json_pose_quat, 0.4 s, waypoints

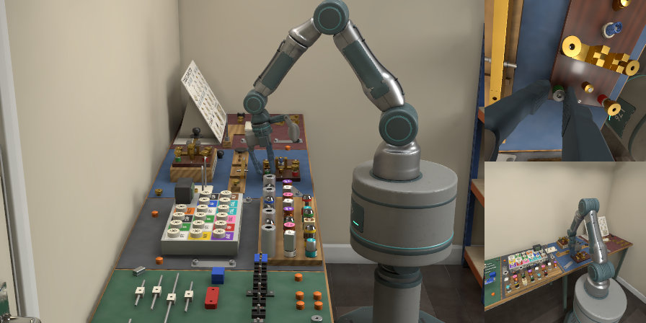R 428 -150 798, -20 3 -98, -97 16 20, 26. Base. Camera 797 2186 1626, -11 -94 -32, -99 12 -1
{"arm": {"position": [0.428, -0.150, 0.798], "rotation": [0.067, 0.645, -0.758, -0.078], "gripper": 0.026}, "base": [0.000, 0.000, 0.000]}

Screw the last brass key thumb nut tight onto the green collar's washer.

{"arm": {"position": [0.430, -0.148, 0.812]}}
